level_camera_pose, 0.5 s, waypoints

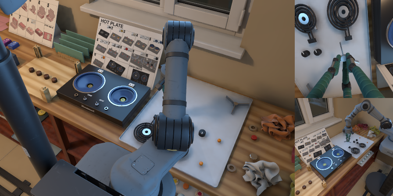R 110 885 869, 0 100 0, -100 0 -1, 20. Base. Camera 982, 0 70 71, 100 -1 0
R528721467500600500400500499020 B500500500

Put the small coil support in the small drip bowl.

R483720483500600500400500499011
